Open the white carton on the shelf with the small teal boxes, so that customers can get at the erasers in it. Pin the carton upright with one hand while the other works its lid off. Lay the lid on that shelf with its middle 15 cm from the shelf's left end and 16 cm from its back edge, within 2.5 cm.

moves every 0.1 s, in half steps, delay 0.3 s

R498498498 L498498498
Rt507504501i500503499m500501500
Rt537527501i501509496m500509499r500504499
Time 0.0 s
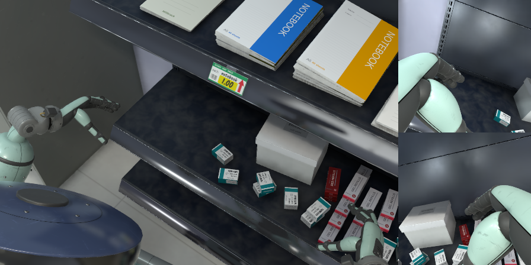C552 R556748370452565558570489570096t515488623i521606624m504606625r487607622e537762257 L420747449576564488486499401096t515512623i521394624m504394625r487393622e338770381

Rt558557487i503525486m500522495r499513495
Rt551582467i505530479m500539482r497528485
Rt511588453i505530475m500536479r496531480
Rt486562463i503516485r496522484
Ri501505495r498509492
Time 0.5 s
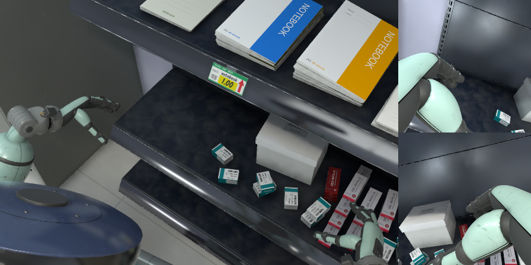C552 R556748370452565558570489570089t551511624i522615620m504616624r487612620e537762257 L420747449576564488486499401096t515512623i521394624m504394625r487393622e338770381

Rt488510495i501502498m501499501
Rt495497506i501492507m501474517r500487510
Rt491490513i502482514m501418517r503439520
Rt483483516i502473518m501394476r506402491
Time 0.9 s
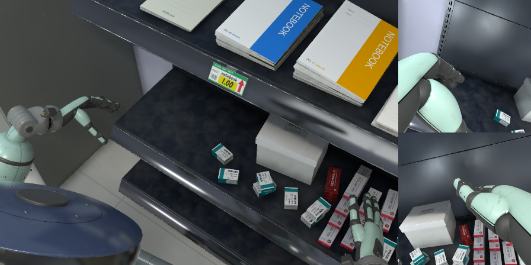C552 R556748371452565558570489570033t563598577i526641601m504652604r483642601e537762257 L420747449576564488486499401096t515512623i521394624m504394625r487393622e338770381

Rt476483512m501421445r507414450
Rt481490505i501488506m501468445r503457439
Rt491494501i500494503
Rt498497500m500500491
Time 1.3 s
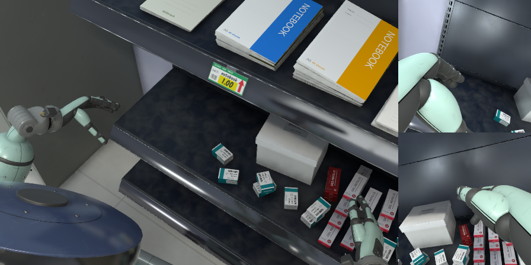C552 R556748371452565558570489570000t551591589i528623615m505572620r487581620e537762257 L420747449576564488486499401096t515512623i521394624m504394625r487393622e338770381

Rt500497502
Rt500498501 Lm500502500
Li498500500m500519499r500511501
Li496500500m500544485r500542494
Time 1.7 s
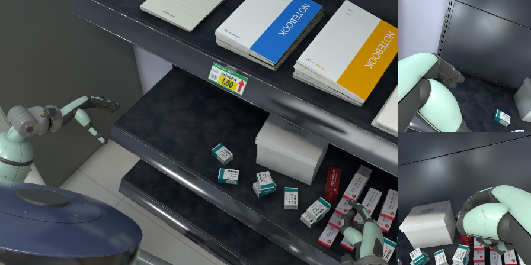C552 R556748370452565558570489570000t533580594i529610621m506540565r490538559e537762257 L420747449576564488486499401096t515512623i521394624m504394625r487393622e338770381

Li495500500m502555462r502564467
Lm502542456r503552448
Li498500500m502518468r503524455
Lr501503475
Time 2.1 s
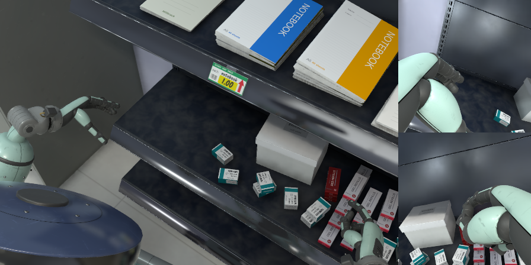C552 R556748371452565558570489570000t533578595i529610622m506540564r490538559e537762257 L420747449576564488486499401092t515512623i519394624m504415623r487409622e338770381

Lm500501494r500500492
Li499500500m500500496r500500496
R500502500501504506500 L504500499498498500500t500497501i500504501
R501506506502508514500 L512504500494496497500t500493501i500507501
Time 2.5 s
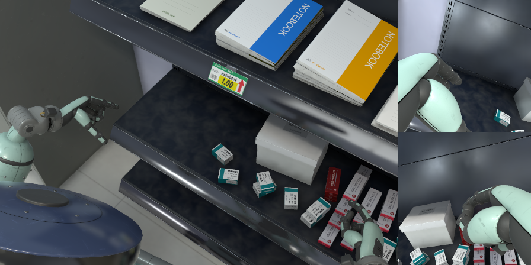C552 R556748370452565558570489570000t533578595i529610622m506540564r490538559e537762257 L420747449576564488486499401072t515512623i516395624m506456579r490460570e338770381

R500514512502514527500 L520506499490494496500t500490501i500510501
R499520518502520539500 L529510499485492495500t500489500i500510500
R498522524503524547500 L537512498481490493500t500489500i500510500
R497524528502528553500 L547514499477488490500t500489500i500510500
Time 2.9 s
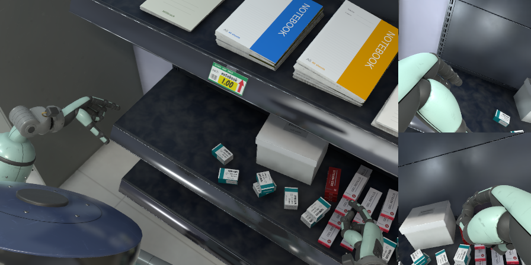C552 R556749371450563560573493568000t533578595i529609622m506540564r490538559e536763257 L421747449577563488487497401067t515509624i515399625m506456575r490460566e339771382

R497526528503530555500 L553518500473486492500t500489500i500510500
R497528528503530555500 L557520499471484491500t500489500i500511500
R496526528501528555500e469540552 L557520497471482491500t500495500i500505500
R494526527501528555500 L559518497471482491500t500497500i500505500
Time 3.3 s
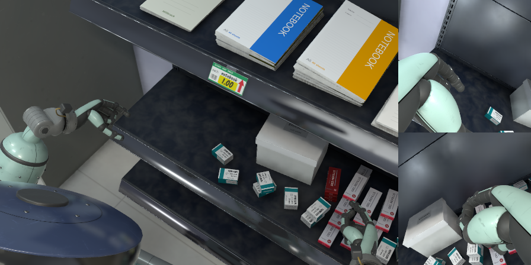C552 R556753377444543570582519554000t533578595i529609622m506540564r490538559e533769262 L429750449581557486494484402046t515495624i515412625m506456575r490460566e346773385

R495524530504530553500 L559518499471480491500t500497500
R495526530502530553500 L559518499471480491500
R493526529501530555500 L559518497471480493500t500499500
R493524529503530555500 L559520497471480493500t500494499i500507499m500500498r500499499
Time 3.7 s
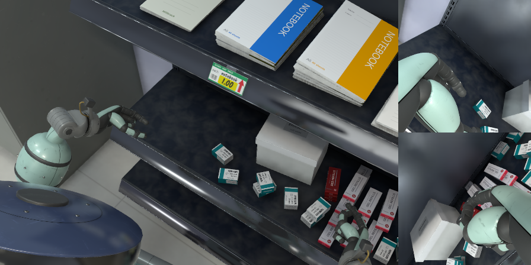C552 R555758384448519583577553537000t533578595i529609622m506540564r490538559e524778270 L443754449586548485505462408033t515486624i515421625m506456575r490460566e358777388

R493524529503528555500 L559518497471480493500t500499500i500501500m500500499r500499500
R493524529503528555500e453524567 L559518497471480493500t500496500i500503500
R493524529501530555500e463516555 L559518497471480493500t500501501i500497501m500500501r500500501
R491522531502530553500e480508537 L559518495470480495500t500501500e555494511
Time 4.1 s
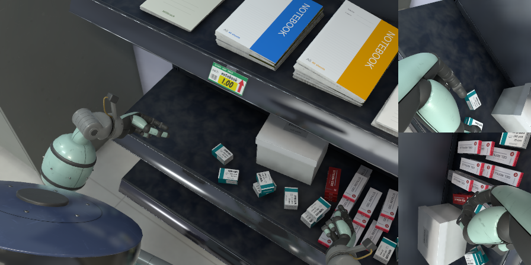C552 R554764392465498594555580522000t533578595i529609622m506540564r490538559e515785280 L456759450591540488515442420028t515483624i515425625m506456574r490460566e373780389

R491522531504530553500e496504524 L559516495470480495500e535486524
R491522531503530555500e507500517 L559518495470478495500e525482530
R491522531503530555500e513498518 L559518495470478495500e525480530
R491522531503530555500e506498525 L559516495472478496500e527478531
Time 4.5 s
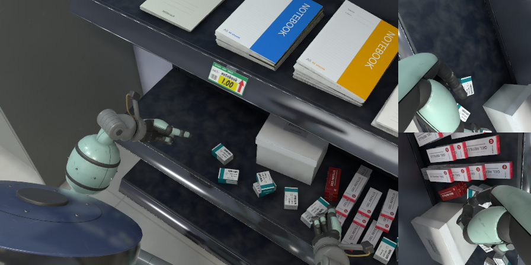C552 R554769399489487599522596515000t533578595i529609622m506540564r490538559e506788290 L470763449594533494523424439026t515482625i515425626m506456574r490459566e386780389

R491522531504530553500e501500533 L559516495472478496500e529476531
R491522533504530551500e505498531 L557516497472478496500e537476524
R491522531502530551500e509498532 L555516497472480497500e551484510
R491520529502528549500e507498534 L554514495474480498500e561488498
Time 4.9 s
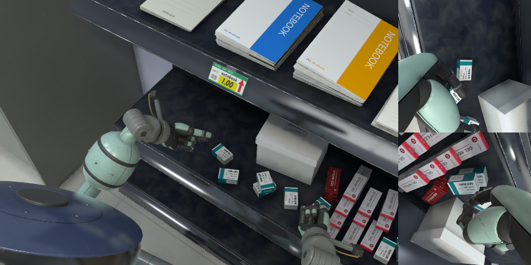C552 R553774406518487597485597516000t533578595i529609622m506540564r490538559e506788292 L484767449596529503528412461027t515483624i515424626m506456574r490459566e391777395

R491520529503526547500e505498533 L552514494476480496500
R491518529503526543500e507496534 L549512496478482496500
R492518527503526541500e509496532 L547512497478482498500
R492518525503524541500e511494532 L545510495478482496500
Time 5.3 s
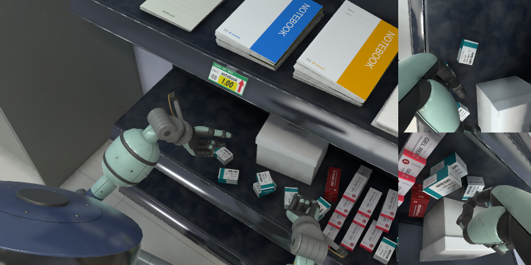C552 R552780413543497590454585525000t533578595i529609622m506540564r490538559e507788297 L496771449595529513531406485027t515483624i515424626m506456574r490459566e401773397

R494518523502522539500e513492531 L543510495480484497500e543482499
R494516523502522537500e516492529 L541510497482486497500e533476511
R494518523502522535500e516492527 L537508496484486497500e523474518
R495516521502520535500e518490527 L533506495484486497500e529478509
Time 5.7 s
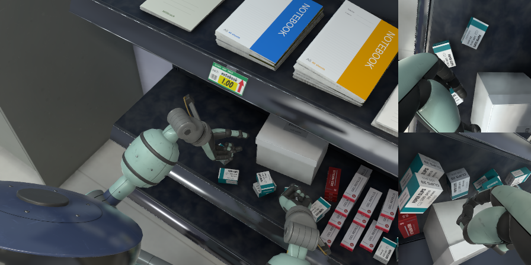C552 R551785419559512580436567538000t533578595i529609622m506540564r490538559e508788303 L507774449593529521529404506027t515483624i515424626m506456574r490459566e412771395

R497514520503520533500e516490527 L529504499486488498500e540484492
R497514520501518529500e512492528 L521504497488490498500e541488484
R497512516500514522500e508494526 L515504496492494499500e535490485
R496506510501510516500e507494519 L511504496494496499500e526490490
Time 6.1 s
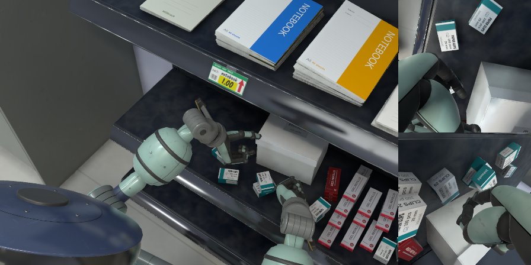C552 R550790424566528569428547551000t533578595i529609622m506540564r490538559e510786307 L516776449591530527525406521027t515483624i515424626m506456574r490459566e418767396

R497504504500506510500e506494515 L507500497e519490497
L502498498500498500500
hold
L498498498
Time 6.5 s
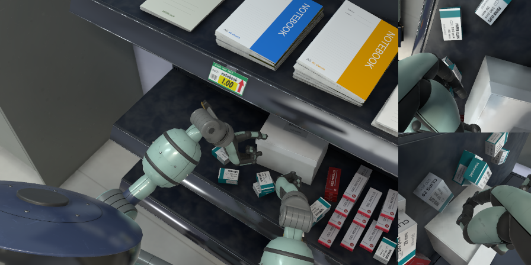C552 R550793428568539562427534559000t533578595i529609622m506540564r490538559e512785310 L520778448590532530523407529027t515483624i515424626m506456574r490459566e424767392

hold
hold
R500496498
L497496495
R500496498
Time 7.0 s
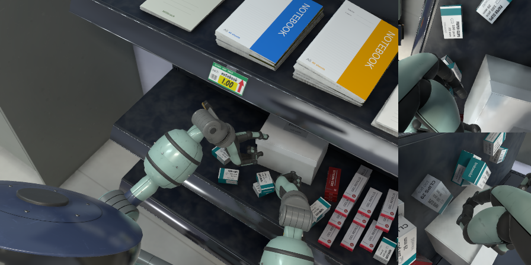C552 R550793428568540561427533560000t533578595i529609622m506540564r490538559e512785311 L520778448590532531523407530027t515483624i515424626m506456574r490459566e425766392

hold
hold
R500498500
R502506511e518492511 L502498500
R507514521e532486515 L504500503
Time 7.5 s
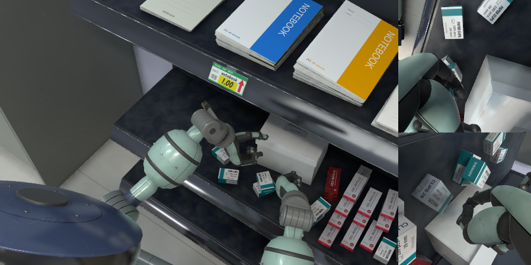C552 R550793428568540561427533560000t533578595i529609622m506540564r490538559e512785310 L520778448590532531523407530027t515483624i515424626m506456574r490459566e425767392

R512522526e524486524 L506502503
R512524528e513488532 L507502505
R512516528e508488536 L509502508e507482517
R512510526e507486534 L509502508e505480519
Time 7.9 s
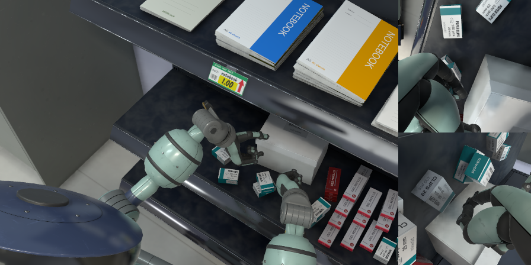C552 R552795431568540561427533560000t533578595i529609622m506540564r490538559e515784311 L521778449590532531523407530027t515483624i515424626m506456574r490459566e425766392

R510506524e507486534 L509504508e507480517
R509502522e507488532 L511504508e510480516
R503500521e505488531 L511504510e510480516
R498498522i500501499e503488531 L509504508e510480516
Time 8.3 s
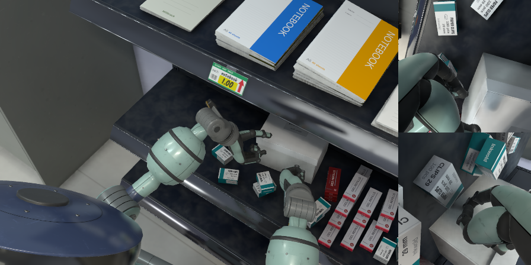C552 R555799437568540561427533560000t533578595i529609622m506540564r490538559e517782317 L523779451590532531523407530027t515483624i515424626m506456574r490459566e426764394

R496496522e505486529 L507502505e510482514
R497498520i499499500e510486528 L505502505e508482511
R501500518e512484524 L504500503e508484511
R504502513e513486520 L502500502
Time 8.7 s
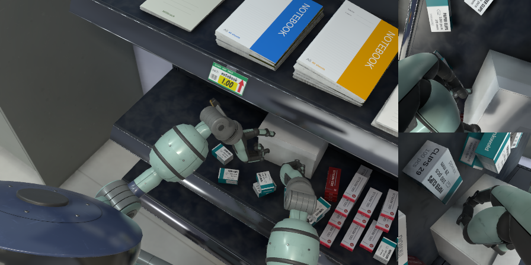C552 R555800442568540561427533560000t533578595i529612621m506540564r490538559e518780321 L526780453590532531523407529027t515483624i515424626m506456574r490459566e427762396

R505500507e510488516
R506500501i499496502 L500498498
hold
Ri499495502
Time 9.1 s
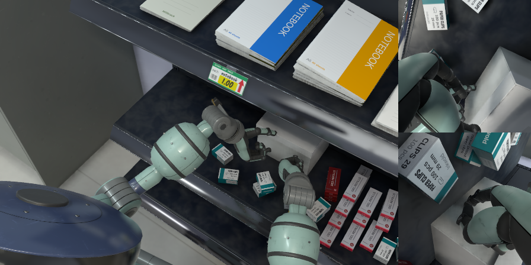C552 R554800445567541562426532559000t533578595i529613620m506540564r490538559e520778324 L527781454590532531523407529027t515483624i515424626m506456574r490459566e427761397

Ri499493503 L500500500
R506500503i499492503 L511504506502500498500e508480513
L522510514505500497500e511472520
Ri498492503 L521508518e515468521
R508500501i498492503 L516504517502500498500e517466519
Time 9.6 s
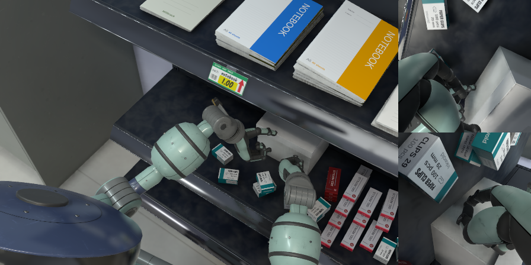C552 R555800446567541562426532559000t533578595i529613620m506540564r490538559e521777324 L527781454590532531523407529027t515483624i515424626m506456574r490459566e427760397

Ri498491503 L512500514e516466517
L508498511e516468517
L503500507
Ri497490503
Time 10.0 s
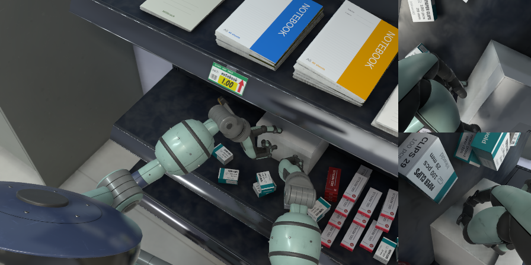C552 R554800446567541562426532559000t533578595i529612620m506540564r490538559e521777324 L532783458590529531521406527027t515483624i515424626m506456574r490459566e429756401

hold
R510500502 Lt500498500i500502499
Ri498490504 Lt500495500i500506499
Ri498489504
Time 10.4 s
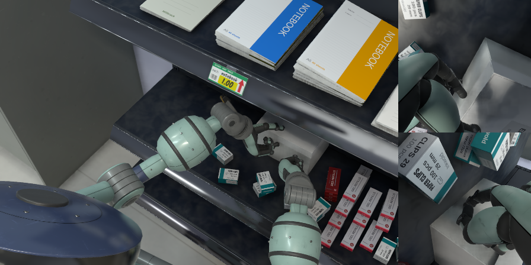C552 R554800446566541562425532559000t533578595i529611621m506540564r490538559e521777324 L533783460590529531521406527027t515483624i515424626m506456574r490459566e429753403

Lt500496500
Lt500497500i500498500
Lt500497500
Ri497489503 Lt500496500
Ri497488503
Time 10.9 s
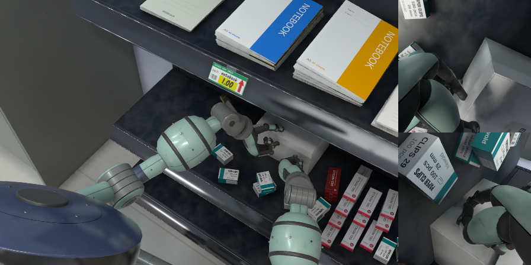C552 R554800446566541562425532558000t533578595i529611621m506540564r490538559e522777324 L533783460590529531521406527021t515478624i516428625m506456574r490459566e429753403

Lt500496500i500499500
Lt500497500
Ri498488504 Lt499497500i499499500
Lt499497500i499499500
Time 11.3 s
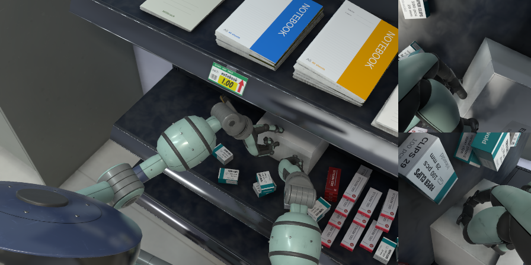C552 R554800446566542562425532558000t533578595i529611621m506540564r490538559e522777324 L533783460590529531521406527018t515474624i516426625m506456574r490459566e429753403

L498498498t500497500
Lt500497500
Ri497487504 Lt501500500i500501500
Lt501495498i501507499m500500499r500500499
Lt501488496i501513498m500500497r500500497
Lt502483495i502517497
Lt501487496i501512498m500500497r500500497
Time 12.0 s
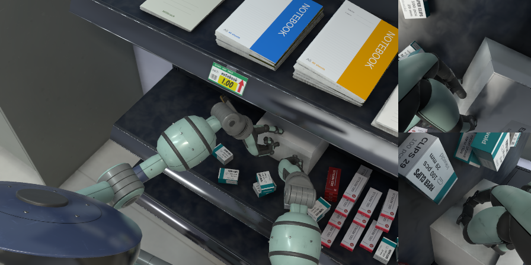C552 R554800446566541562425532558000t533578595i529611621m506540564r490538559e521777324 L533783460590529531521406527014t515470624i515425625m506456574r490459566e429753403

L498498498t501486496i501512498m500500497r500500497
Lt501485495i502514497m500500497
Lm500500497r500500497
Lt502484495m500500497r500500497
Ri498487504
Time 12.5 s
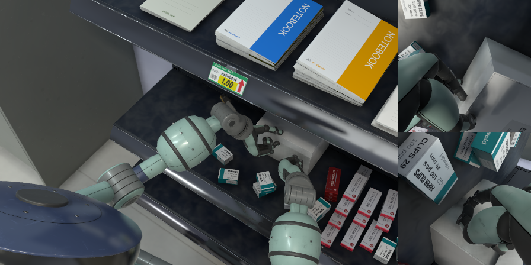C552 R554800446566542562425532558000t533578595i529610621m506540564r490538559e521777324 L533783460590529531521406527010t515467624i515429625m506456570r490459562e430753403

L500496500498500500500m500500497r500499497
L502492500498500502500i502516496m500500497e512474512
R512502502i497486504 L500488500495500503500t501485495i502515496
L500482500495500503500t500492498i501509499m500499499r499499500
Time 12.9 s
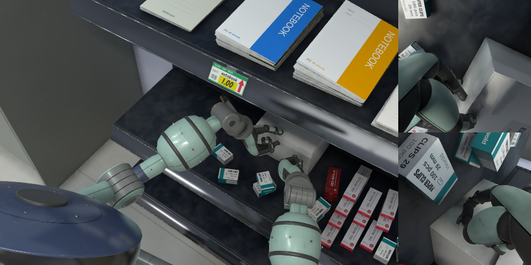C552 R554800446566542562425532558000t533578595i529610621m506540564r490538559e521777324 L533783459590529531521406527009t515467624i515430625m506456566r490459559e430753403

L500480500495500503500t500496499i501505499m500500502r499499501
Ri498488503 L498478500493500505500t500496499i500505499m500500503r500500502
L498478500491500505500t501495499i501508499r500501502
Ri498489503 L498476498493500505500t501494498i501510498
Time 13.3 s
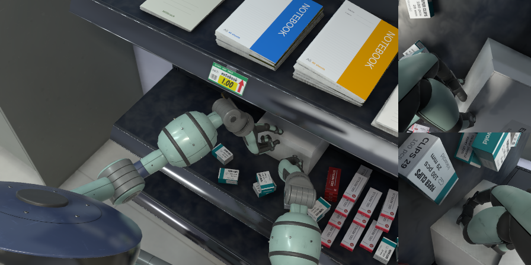C552 R554800446566542562425532558000t533578595i528609622m506540564r490538559e521777324 L533781460590533530523408530006t515464623i515431625m506456563r490458557e430750405

L500474498493500505500t501494498i502511498r500500501e528460501
Ri498490503 L500474498493500505500t501494498i502512497r500499500e531458499
L498478498495500505500t501493498i502514497m500500499e524462502
R510500500i498491503 L498480498495500503500t501492497i502515496r500499499
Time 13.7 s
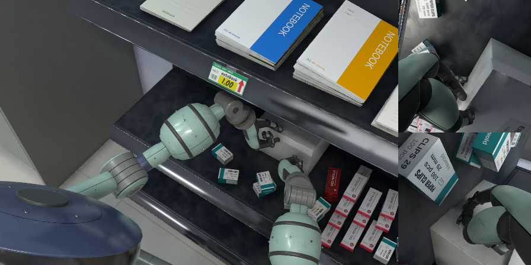C552 R554800446566542562425532558000t533578595i529608622m506540564r490538559e522777324 L533778460588538528527410535004t515461623i515429625m506456566r490459559e433745406

R509500497 L498486498t501491496i502515496m500500498r500500499
R505500495 L498490498498500502500t501489496i502516496r500500498
R501498492i498492502 L498490498t501488496i502517496m500499498
R499496492i498492502 L496490497
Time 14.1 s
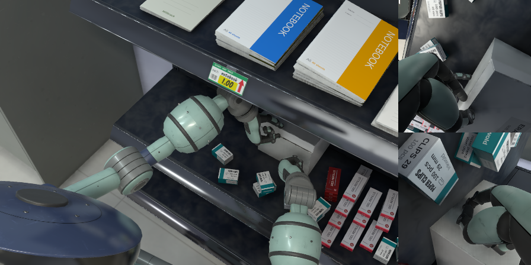C552 R554800446566541562425532558000t533578595i529608622m506540564r490538559e522777324 L533773460587542526530413540003t516461623i515430625m506456566r490458559e436740406

R497496491502504498500i498493501 L496492497r500499499
R497496493i499496501 L496492497
R499496496i499497501 L497488495m500500499
Ri500498500 L497484495e513488494
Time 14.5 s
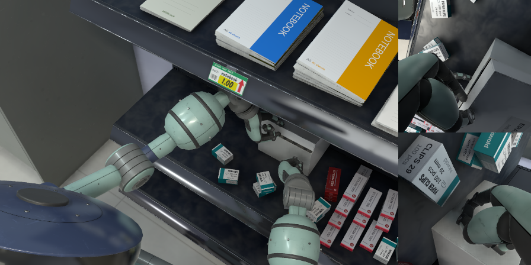C552 R554800444567541561426532559000t533578595i528603624m506540564r490538559e521778323 L533772460586544525532414541004t516462623i515431625m506455564r490458557e437739407

Ri500501500 L495482495e516490490
Ri500503499 L495482493502500498500e509494491
L495480493507500495500t501484494i503518495e505502495
R498498498i501505499 L495482493507500495500e501504494
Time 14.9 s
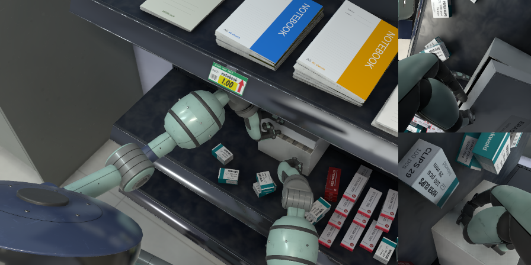C552 R554800444568540561427532560000t533578595i527600624m506540564r490538559e520779322 L533769460586544526531414541004t516462623i515431625m506455563r490457556e438739406

Ri502508498 L497486493507498495500
L497490495505500495500
hold
Ri500501499
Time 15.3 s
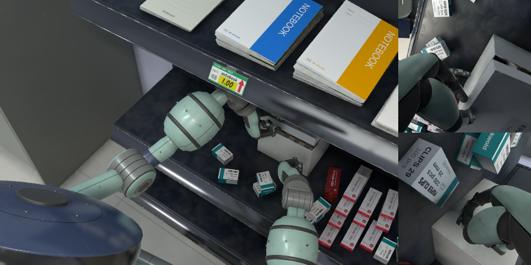C552 R554800444568540561427532561000t533578595i527603624m506540564r490538559e520779322 L533766459587541527529412538003t516462623i515432625m506455562r490457556e438741404

hold
hold
R496484487
R494466475
R495448469502500500500 L497496495
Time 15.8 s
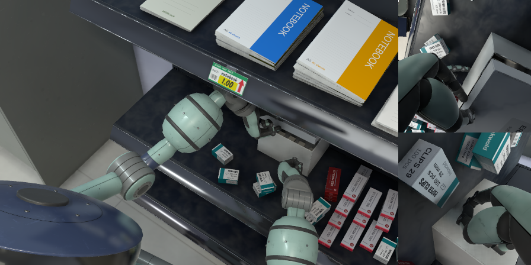C552 R554800444568540561427532561000t533578595i529609621m506540564r490538559e520779322 L533765459588538528527411536003t516461623i515431625m506455562r490457556e437743404

R497434469504500501500
R498422473508502501500
R501412480513504504500e514494500
R503404484515504505500
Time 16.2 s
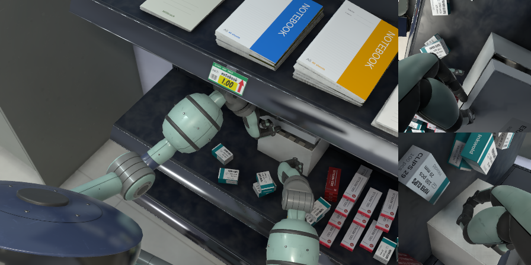C552 R553794440568540561427532561000t533578595i529610621m506540564r490538559e520780319 L533765459588538528527411536003t516461623i515431625m506455562r490457556e437743404

R504402487516502503500
R505414493514502502500
R508432501512502504500
R508460513
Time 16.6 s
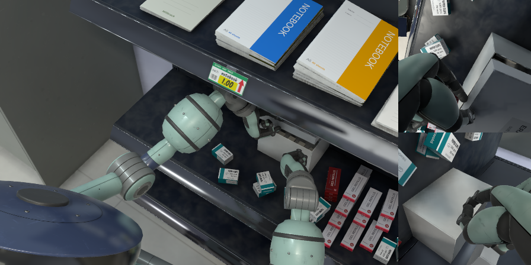C552 R553775435569536563428525565000t533578595i529610621m506540564r490538559e523779317 L533765459588538528528411536003t516461623i515431625m506455562r490457556e437743404

R507484521
R507498521
R507500519
hold
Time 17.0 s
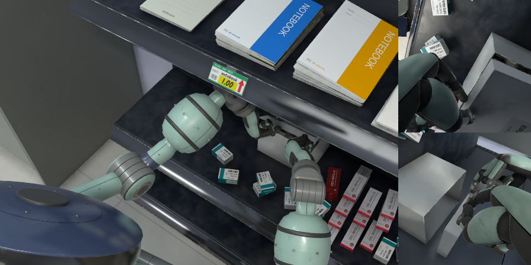C552 R555760436568533565428518567000t533578595i529610621m506540564r490538559e525777320 L533764459588538528527411536003t516461623i515431625m506455562r490457556e437743404

R500498502
hold
hold
R502498500
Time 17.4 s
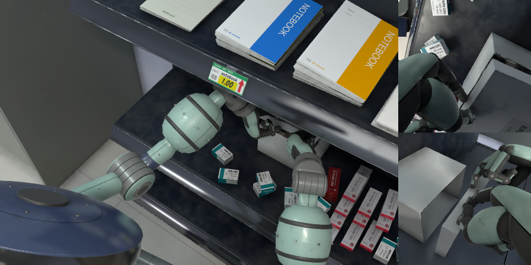C552 R556760440568533565428518567000t533578595i529610621m506540564r490538559e525776324 L533765459588538528528411536003t516461623i515432625m506455562r490457556e437743404

R504498503 Lt501489496i502514496
Lt500496499i500505499
R502498502502502498500i498500501 L499498496t500501500i500499500
hold
Lt500504501i500495501
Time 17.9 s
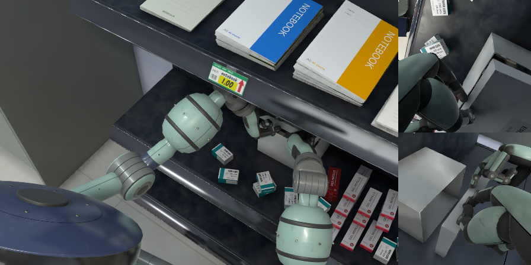C552 R556760440568533566427518566000t533578595i530610621m506540564r490538559e525775324 L533765459588539528528411536003t516462623i515432625m506455562r490457556e437743404

Ri498500500 Lt500509501i500495500m500501504r500502504
Ri498501500 Lt499515501i500493500m500501506r500501505
Lt499517501i500490500m500500506r500501505
Lt499514500m500500506r500501505
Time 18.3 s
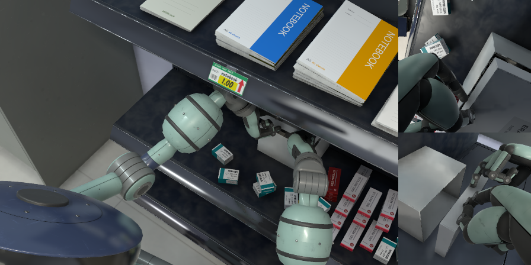C552 R557760440568532566428518567000t533578595i529611621m506540564r490538559e525775324 L533764459588538528527411536004t516462623i515431625m506455562r490457556e437743404

Ri498499500 Li500496500m500500506r500501504
Ri498498500 Lt500504500i499500500r500501504
Li500502500
Ri499499500 Li500503500
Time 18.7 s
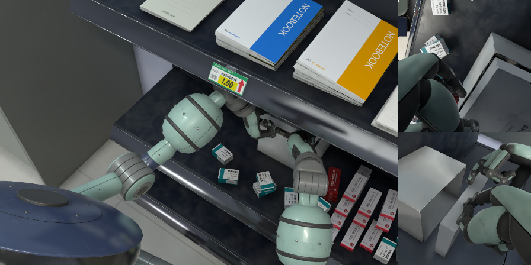C552 R557760440568532566428518567000t533578595i529612621m506540564r490538559e525775324 L533765459588538528527411536025t515479624i515421625m506456569r490458562e437743404

Ri499497500 L498500498
L497502495
Ri499496501 L497504495
L497506495
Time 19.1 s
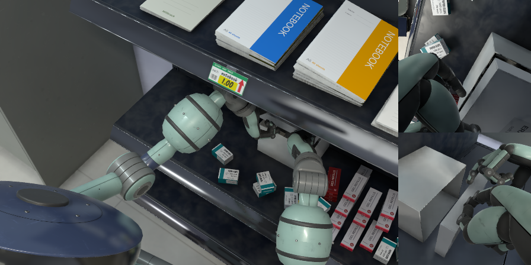C552 R556760440568532566428518567000t533578595i528612621m506540564r490538559e525776324 L533765459588538528527411536029t515483624i515422625m506456574r490459566e437743404

L498506498
R502498498500502500500i500496501 L498504498
Ri500496502 L500502498
Ri500496502 L502500500
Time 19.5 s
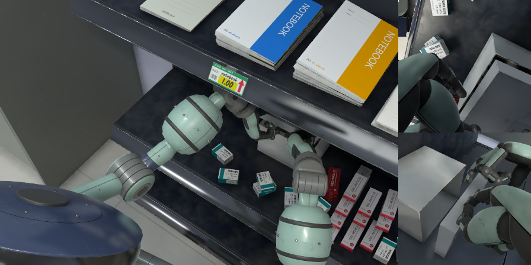C552 R556760441568532566428518567000t533578595i528611620m506540564r490538559e525776324 L533766459588538528527411536028t515483624i515423625m506456574r490459566e437744403

Ri499496502 L503498505e504472515
Ri499497502 L503496505e501470516
Ri498497501
Ri498497501
